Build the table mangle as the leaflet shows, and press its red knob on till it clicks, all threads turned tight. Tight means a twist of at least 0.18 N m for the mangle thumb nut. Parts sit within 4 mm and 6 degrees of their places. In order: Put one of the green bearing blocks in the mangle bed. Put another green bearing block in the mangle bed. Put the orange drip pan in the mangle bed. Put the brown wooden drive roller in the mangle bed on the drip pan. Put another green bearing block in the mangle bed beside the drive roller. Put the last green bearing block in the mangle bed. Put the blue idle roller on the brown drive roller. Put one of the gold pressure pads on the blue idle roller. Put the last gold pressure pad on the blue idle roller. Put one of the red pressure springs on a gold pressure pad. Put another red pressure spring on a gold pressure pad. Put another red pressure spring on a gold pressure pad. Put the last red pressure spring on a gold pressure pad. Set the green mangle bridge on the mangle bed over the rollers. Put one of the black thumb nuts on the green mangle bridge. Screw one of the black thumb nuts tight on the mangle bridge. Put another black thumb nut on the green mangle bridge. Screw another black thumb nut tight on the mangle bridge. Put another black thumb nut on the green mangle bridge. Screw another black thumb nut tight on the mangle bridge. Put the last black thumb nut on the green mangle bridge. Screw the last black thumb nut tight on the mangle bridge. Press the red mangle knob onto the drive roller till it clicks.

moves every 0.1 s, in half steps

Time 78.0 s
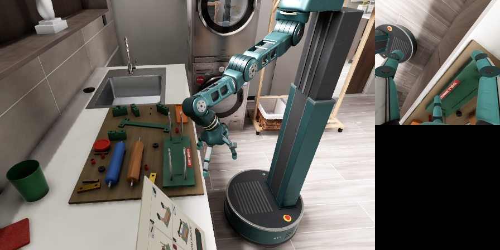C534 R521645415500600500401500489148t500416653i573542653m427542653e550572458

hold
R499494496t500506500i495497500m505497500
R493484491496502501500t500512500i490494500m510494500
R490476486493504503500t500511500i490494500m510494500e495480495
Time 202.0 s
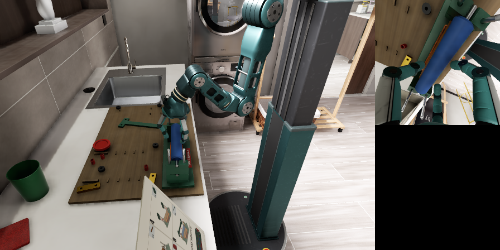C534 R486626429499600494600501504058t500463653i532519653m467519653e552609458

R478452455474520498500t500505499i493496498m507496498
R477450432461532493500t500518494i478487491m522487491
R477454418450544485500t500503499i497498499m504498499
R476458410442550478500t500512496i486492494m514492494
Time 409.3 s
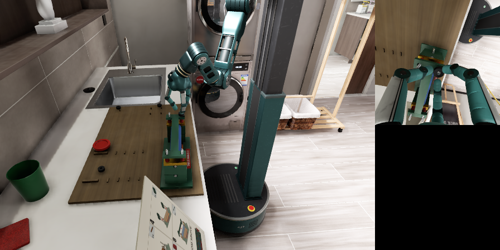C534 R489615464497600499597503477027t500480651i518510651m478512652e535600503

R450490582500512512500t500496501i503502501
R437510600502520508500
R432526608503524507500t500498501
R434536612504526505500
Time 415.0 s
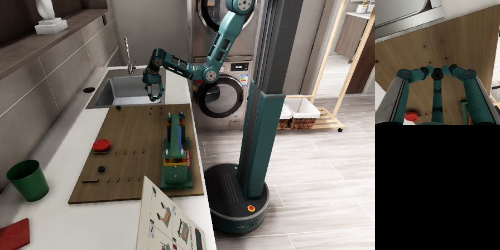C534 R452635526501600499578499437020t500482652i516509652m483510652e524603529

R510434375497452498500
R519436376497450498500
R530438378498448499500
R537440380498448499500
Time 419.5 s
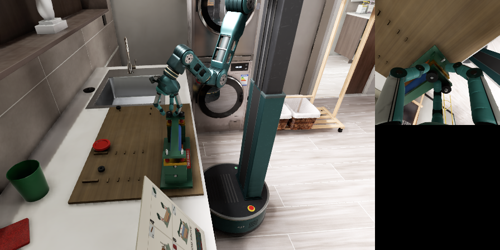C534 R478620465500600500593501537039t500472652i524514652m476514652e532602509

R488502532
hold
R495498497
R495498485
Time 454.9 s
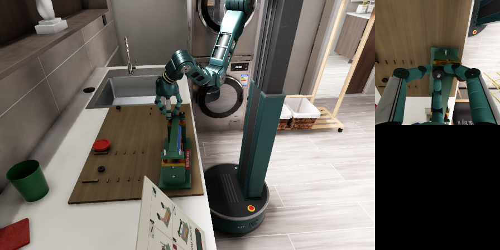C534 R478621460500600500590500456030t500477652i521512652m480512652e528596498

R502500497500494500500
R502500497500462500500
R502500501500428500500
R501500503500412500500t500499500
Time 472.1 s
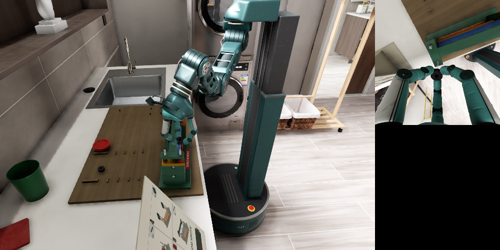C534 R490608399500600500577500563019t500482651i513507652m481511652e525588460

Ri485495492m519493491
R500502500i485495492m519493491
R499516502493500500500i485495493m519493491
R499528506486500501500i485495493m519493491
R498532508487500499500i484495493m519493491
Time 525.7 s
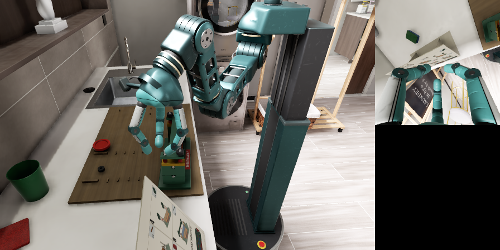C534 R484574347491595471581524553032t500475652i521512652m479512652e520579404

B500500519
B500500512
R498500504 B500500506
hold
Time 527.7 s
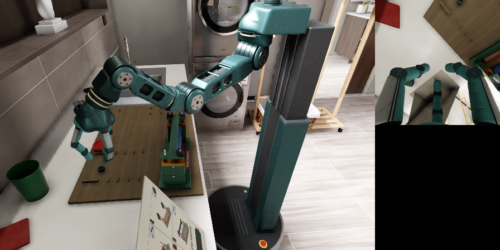C534 R433604377492599490595511529038t500472652i524514652m476514652e498584422

R427574585506516497500
R433576587507516495500
R439578589507516495500
R445580591505516496500
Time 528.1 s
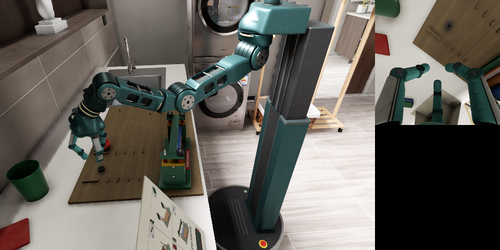C534 R420621396495600496598505518038t500472652i524514652m476514652e492588433

R451584592505516496500
R460584588505514496500
R468580578505512496500
R479570562504510497500
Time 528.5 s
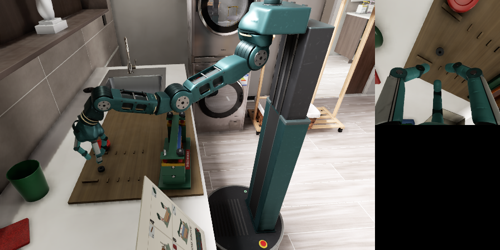C534 R412639414499600499600501508038t500472652i524514652m476514652e489594442

R488562546504506497500
R493548528501504498500
R498532512
R500516504
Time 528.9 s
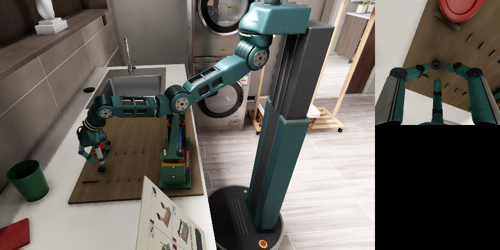C534 R411648419500600500600500506038t500472652i524514652m476514652e488597446

hold
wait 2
R500500500
R500502500
R497514496
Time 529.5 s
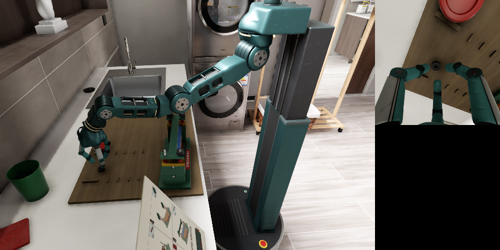C534 R410649419500600500600500506038t500472652i524514652m476514652e489597446

R497526494500498500500
R497534494
R497538496500498500500
R498532499
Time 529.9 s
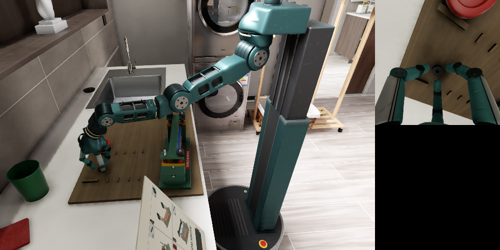C534 R410656418500600500600500507038t500472652i524514652m476514652e488595445

R500522500
R500512500
hold
hold
hold
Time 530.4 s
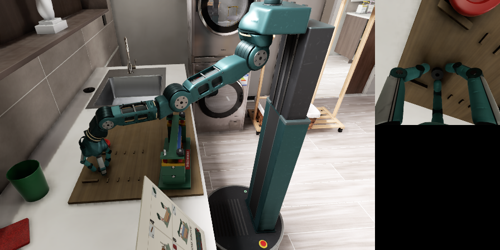C534 R410658418500600500600500507038t500472652i524514652m476514652e488595445

hold
Rt500502500i498499500m502499500
Rt500504500i496498500m504498500
Rt500504500i496498500
Rt500504500i496498500m504498500
Rt500504500i496498500m504498500
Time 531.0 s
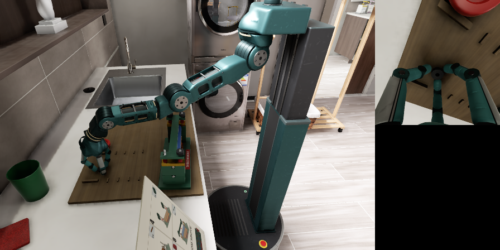C534 R410658418500600500600500507029t500477652i520511652m480512652e488595445

Rt500504500i496498500m504498500
Rt500504500i496498500m504498500
Rt500504500i498499500m502499500
Rt500504498i494497497m506497497
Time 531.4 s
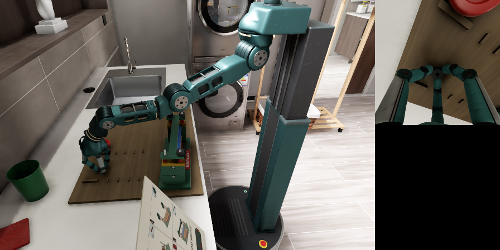C534 R410658418500600500600500507023t500481653i517510653m483510653e488595445

Rt500508496i488493494m512493494
Rt500512493i483490490m517490490
Rt500512494i484491491m516491491
hold
hold
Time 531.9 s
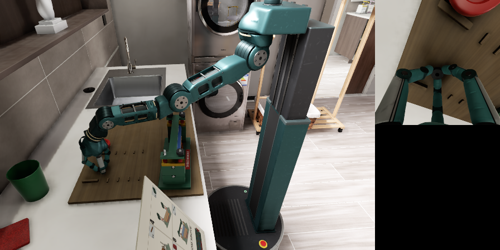C534 R410658418500600500600500507020t500481652i516509652m484509652e488595445

R500496500
R500488500e498486499
R500476500e498472499
R500462500e500460500
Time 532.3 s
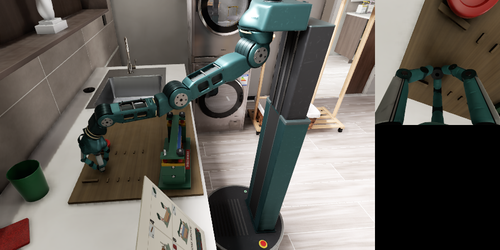C534 R410654418500600500600500507020t500481652i516509652m484509652e488592445

R502454501e500458500
R500444500e500456500
R500446500e500458500
R500454500e500458500
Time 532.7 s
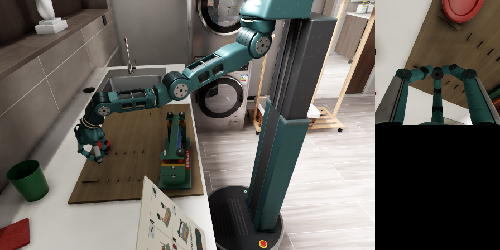C534 R410643418500600500600500507020t500481652i516509652m484509652e488583445

R502456501e500458500
R500456500e500456500
R500460500e500456500
R500458500e500456500
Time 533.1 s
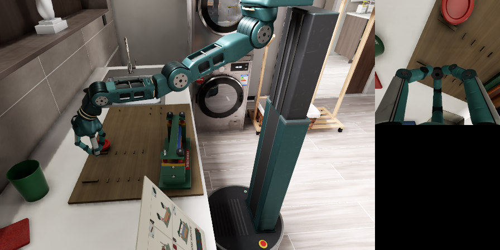C534 R410634418500600500600500507020t500481652i516509652m484509652e488574445

R500456500e500458500
R500458500e500458500
R500460500e500458500
R500460500e500458500
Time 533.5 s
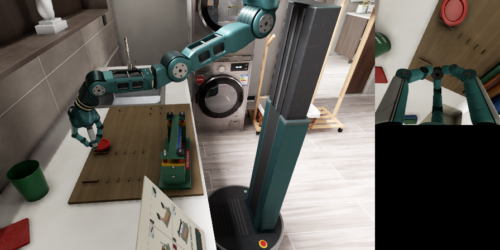C534 R410625418500600500600500507020t500481652i516509652m484509652e488565445

R500458500e500460500
R502460501e500460500
R502468501e500456500
R500480500e498462499
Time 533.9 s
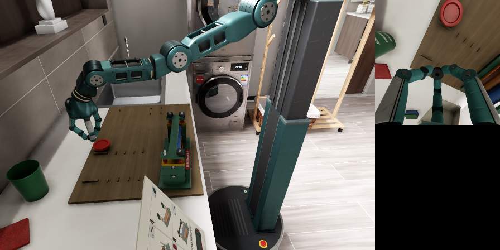C534 R410618418500600500600500507020t500481652i516509652m484509652e488556445

hold
R500498500
hold
hold
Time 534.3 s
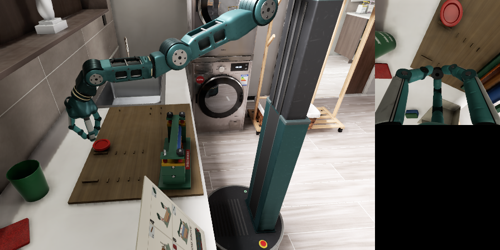C534 R410617418500600500600500507020t500481652i516509652m484509652e488554445

R501496498
R508484490502498501500
R516470479
R537464463504496500500
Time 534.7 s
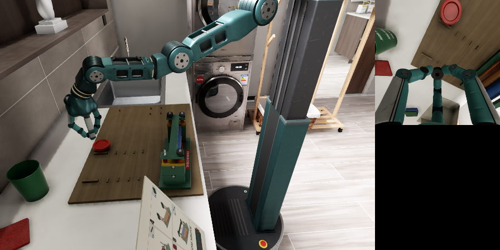C534 R412613415499600501600501508020t500481652i516509652m484509652e489556444

R556464449506494501500
R580466442505494503500
R601468442503494502500
R617472451503494499500
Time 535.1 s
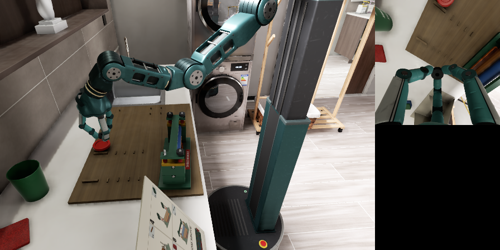C534 R430606403497600504599502513020t500481652i516509652m484509652e500569438

R624476459501494498500
R628484471499496497500
R632492482497496496500
R625498494i486490492m514491492
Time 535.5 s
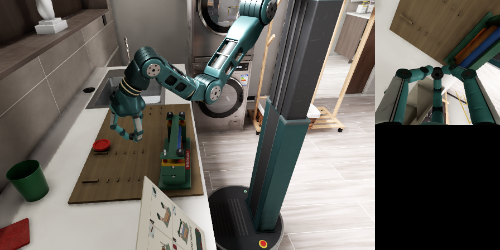C534 R458603397498600502599502516020t500481652i516509652m484509652e514582435

R612502501497498496500i486490492m514491492
R593510506497498496500i486490492m514491492
R571516508497498496500i486490492m514491492
R541522505i486490492m514491492
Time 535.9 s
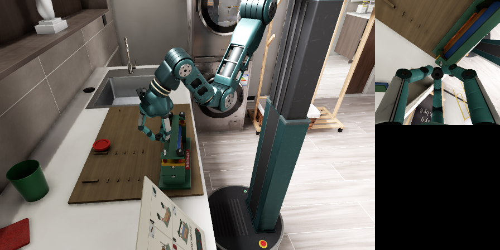C534 R476605399499600500598501518020t500481652i516509652m484509652e526591438

R517522503i486490492m514491492
R504516500i486490492m514491492
Ri486490492m514491492
Ri486490492m514491492
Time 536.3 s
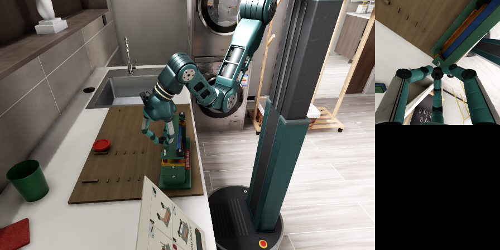C534 R477608399499600500598500518020t500481652i516509652m484509652e528593439

Ri486490492m514491492
Ri486490492m514491492
Ri486490492m514491492
R500508500i486490492m514491492
R502522501i486490492m514491492
R504532500499500497500i486490492m514491492
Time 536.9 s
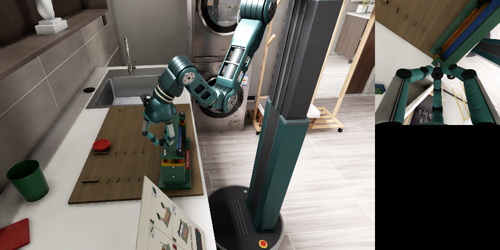C534 R478611399500600500598500518020t500481652i516509652m484509652e529594440

R504532500i486490492m514491492
R503528502i486490492m514491492
R502520501i486490492m514491492
R500512500i486490492m514491492
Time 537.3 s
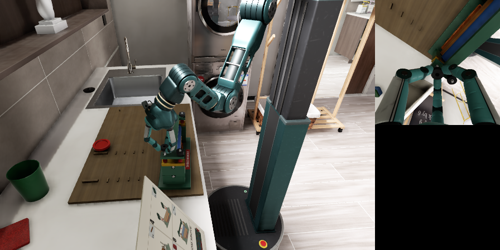C534 R478616399501600500598499517020t500481652i516509652m484509652e531596442

R500508500i486490492m514491492
R500512500i486490492m514490492
R500518500i486490492m514490492
R500516500i486490492m514490492
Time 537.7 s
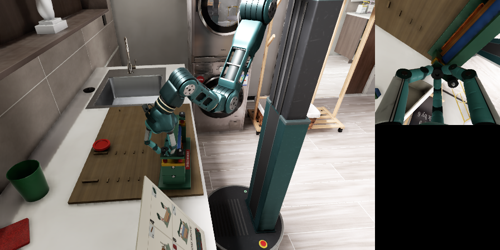C534 R478620399501600500598499517020t500481652i516509652m484509652e532597443

Ri486490492m514490492
Ri486490492m514490492
Ri486489492m514490492
Ri486489492m514490492
Ri486489492m514490492
Ri486489491m514490492
Ri486489491m514490492
R502498501i486489492m514490492
Ri486489492m514490492
Ri486489492m514490492
Ri486489492m514490492
Rt500509496i489492494m510493494
Rt500503499i496497498m504497498
Rt500499500i501500500m499500500
Rt500499500i501501500
R500498500t500499500i501501500m499501500
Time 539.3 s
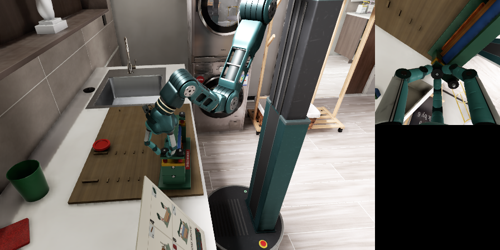C534 R478620399501600500598499517024t500479652i517510652m483510652e532597444

Rt500498500i502501500m498501500
Rt500494500i505503500m495503500
Rt500494500i506503500m494503500
Ri505503500m495503500
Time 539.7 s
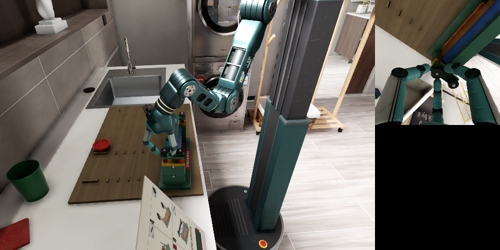C534 R478620399501600500598499517035t500473652i522513652m478513652e532597443

hold
R497500501
R480502498
R464502494
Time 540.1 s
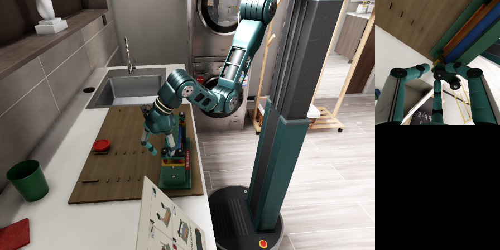C534 R476620398501600500598499517039t500472652i524514652m476514652e531597443

R462502486
R471502479
R487500486
R505498496499500502500
